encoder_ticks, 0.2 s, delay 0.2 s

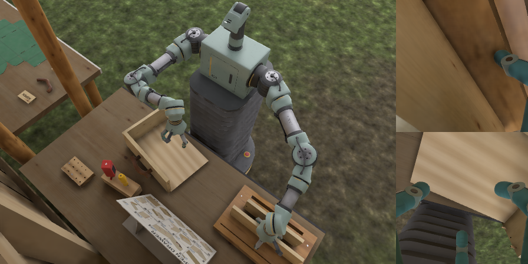R joints 81 14 -74 106 132 -131 -120, 436 -2 963, 2 2 -100, -21 -98 -2, 90, tips 0 -53 146, 46 27 147, -46 26 147. L joints 86 59 -109 55 -103 83 -29, 518 571 827, 0 1 -100, 100 0 0, 89, tips 0 53 147, 46 -26 147, -46 -26 146. Torso joints 353. Base. Camera 914 486 2141, -41 -31 -86, -63 78 2
2972,2209,1203,3256,3548,556,678,90,0,-53,146,46,27,147,-46,26,147,3029,2718,807,2679,877,2995,1722,89,0,53,147,46,-26,147,-46,-26,146,353,0,0,2048

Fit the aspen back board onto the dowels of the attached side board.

2972,2209,1203,3256,3548,556,678,90,0,-53,147,47,27,147,-45,26,147,3025,2716,809,2674,879,2992,1719,90,0,53,147,46,-26,147,-46,-26,146,353,0,0,2048
